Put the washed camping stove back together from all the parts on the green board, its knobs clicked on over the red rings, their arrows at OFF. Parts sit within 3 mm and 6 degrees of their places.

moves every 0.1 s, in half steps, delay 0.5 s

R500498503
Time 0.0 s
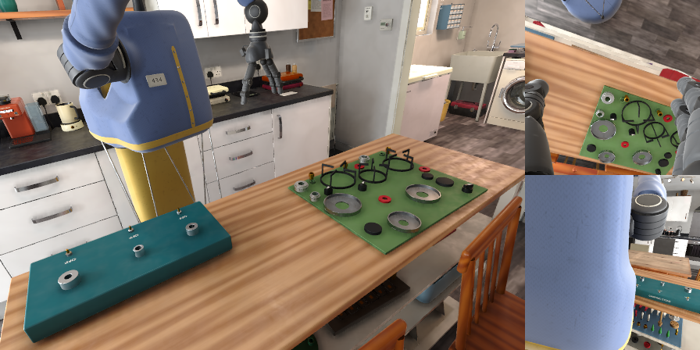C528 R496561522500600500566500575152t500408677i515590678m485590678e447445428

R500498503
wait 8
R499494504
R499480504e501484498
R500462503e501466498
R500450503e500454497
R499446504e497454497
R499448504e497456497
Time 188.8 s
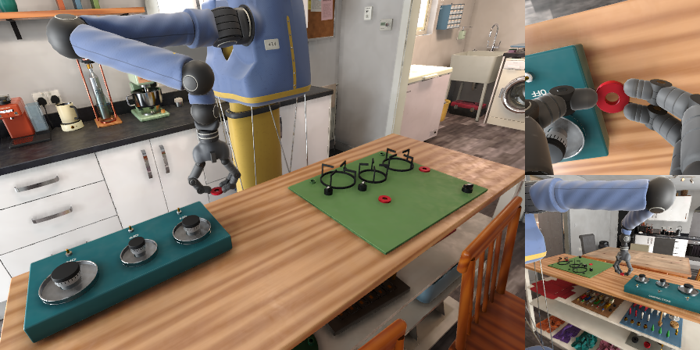C528 R454621452499600499595501531029t500472659i515522660m485524660e361502487

R404496451e475518539
R404496451496500503500e479518532
R404496451
R405496449
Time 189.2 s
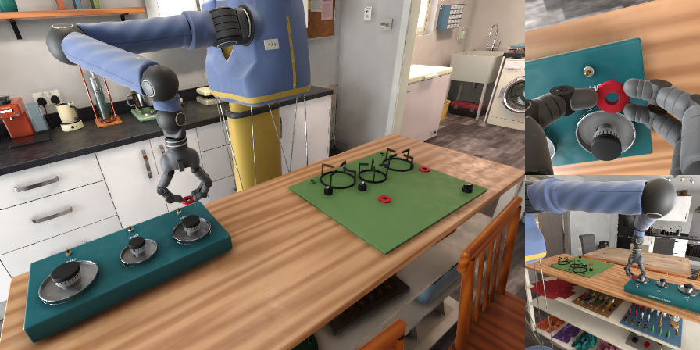C528 R433622440499600499595501531029t500472659i515522660m485524660e350507500

R405498449
R405496449
R405494449
R404496451e504502495
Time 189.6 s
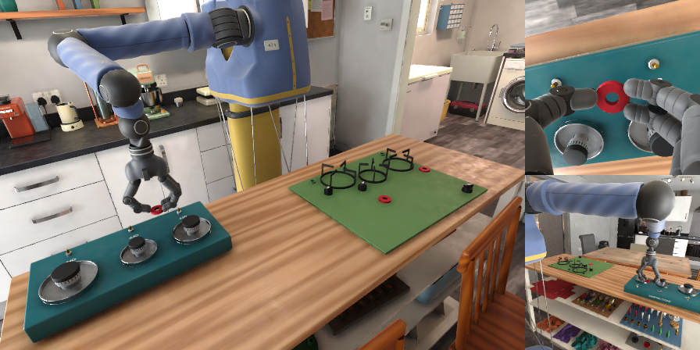C528 R412622429499600499595501531029t500472659i515522660m485524660e344511509

R405496449e509500486
R405500447e513494482
R411504450e518490475
R426510459
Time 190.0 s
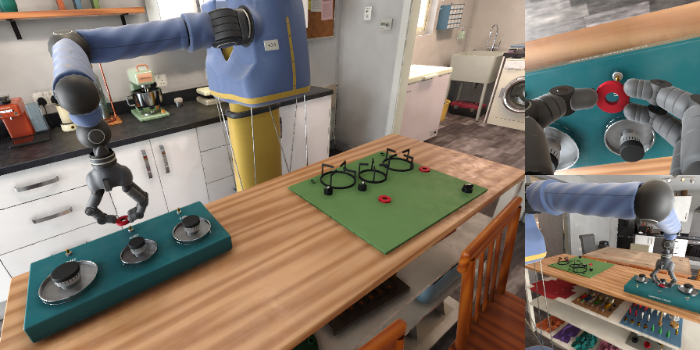C528 R388622416499600499595501531029t500472659i515522660m485524660e342511512

R445514470
R472518485
R492518498
R501508503
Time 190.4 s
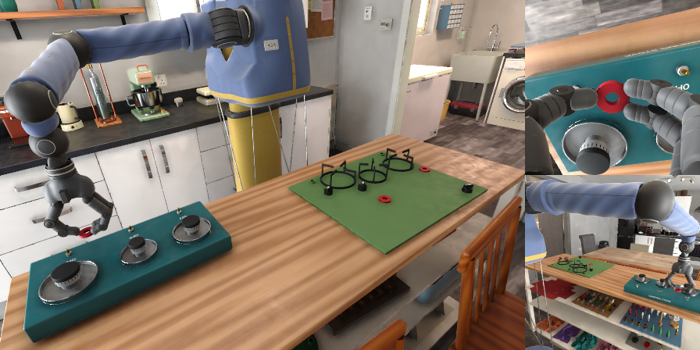C528 R370623406499600499595501531029t500472659i515522660m485524660e343511511

hold
hold
hold
R501498503
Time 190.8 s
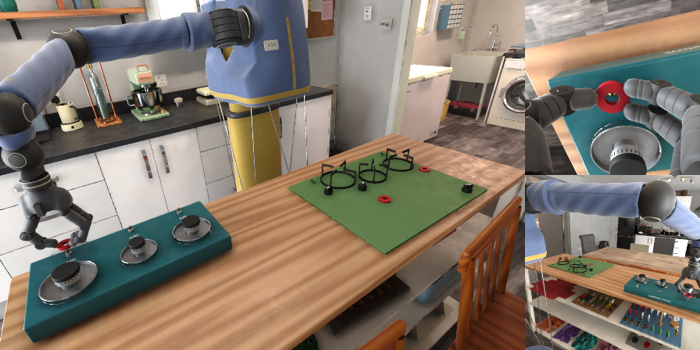C528 R360627401499600499595502531029t500472659i515522660m485524660e345510506

hold
R502496501
R504496497
R504500497
R503504499
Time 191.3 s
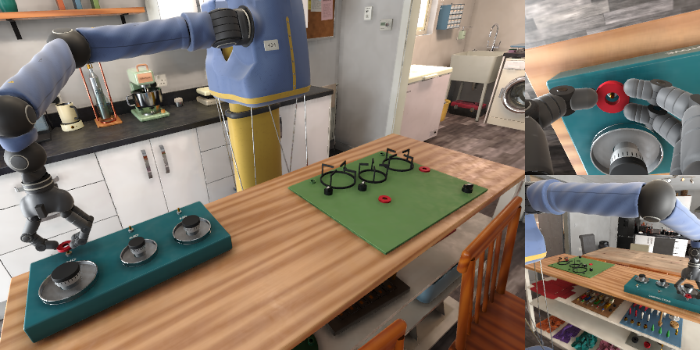C528 R360628401498600498595502531029t500472659i515522660m485524660e345510506

R501506503
R501508503
R500508504
R501506503
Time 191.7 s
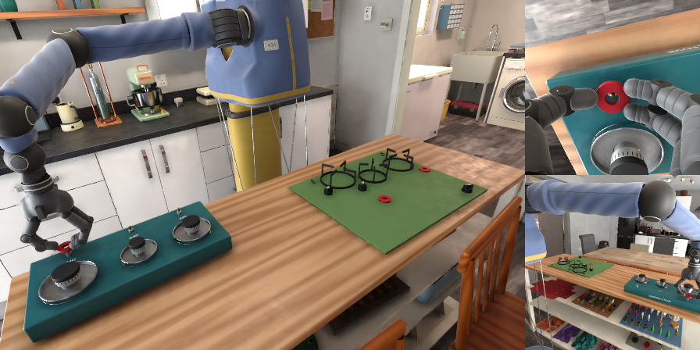C528 R360628400498600498595502531029t500472659i515522660m485524660e346510506

R501506503
R501508503
R500508504
R501494503
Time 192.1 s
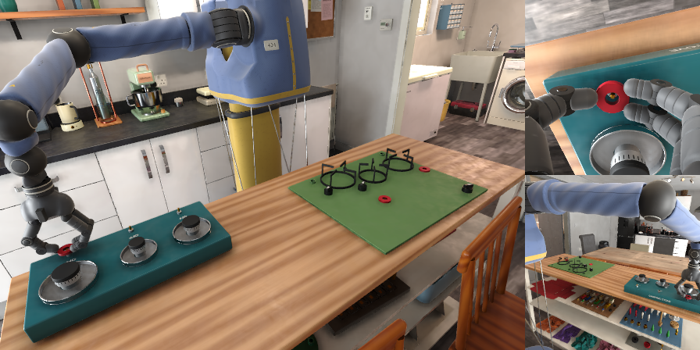C528 R360631400498600498595502531029t500472659i515522660m485524660e347510504

R501488503i500498499
hold
hold
hold
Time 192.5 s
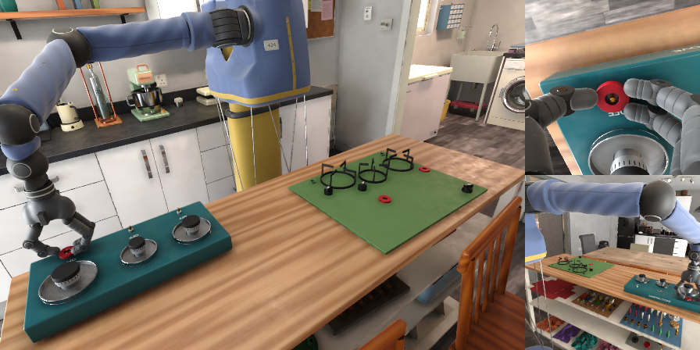C528 R360632399498600498595502531029t500472659i515522660m485525661e347510504

hold
hold
R500500504
R502506505
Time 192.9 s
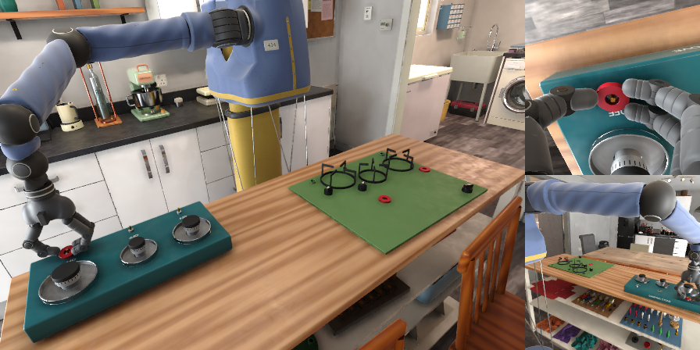C528 R360632399498600498595502531027t500472659i515520660m485525661e347510504

R502508505
R503506504
hold
R501500503
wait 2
Rt500504499i500499500m500496499
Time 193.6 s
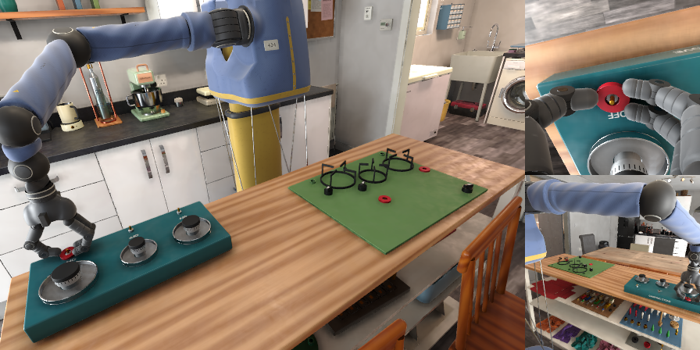C528 R360633400498600498595502531027t500473659i515520660m485525660e347510504

R502496501t500501500i500499500m500499500
R502494501t500499500i500501500m500501500
R502492501t500497500i500503499m500503500
R501488503t500496500i500504499m500504500
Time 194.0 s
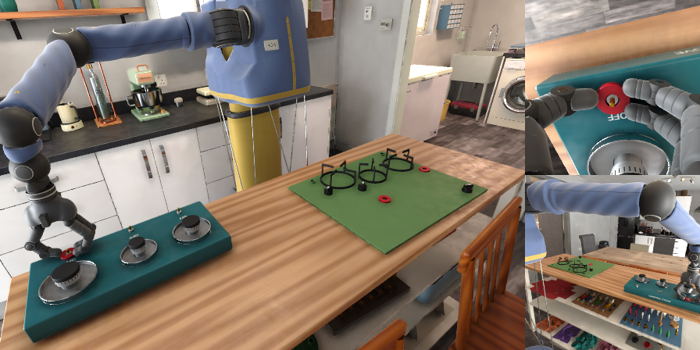C528 R360634400498600498595503531028t500473658i515520660m485525660e347510504

R503484504m500503500
R502478505t500499500i500505500m500501500
R500476504t500501500m500499500
R501484503
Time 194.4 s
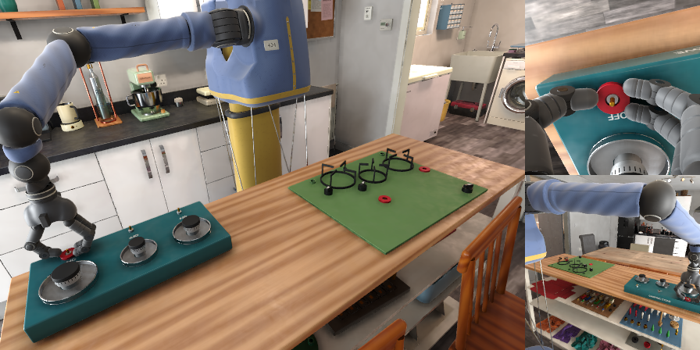C528 R360634400498600498595502531028t500472659i515521661m485526660e347510504

hold
Rt500501500
hold
hold
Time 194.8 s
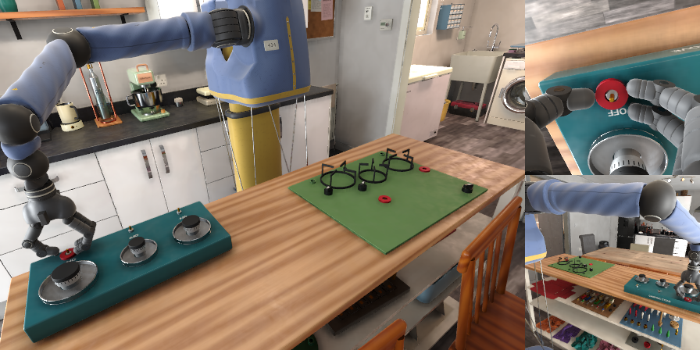C528 R360631400498600498595502531036t500469659i515525660m485529660e347510505

hold
R502494505
hold
hold
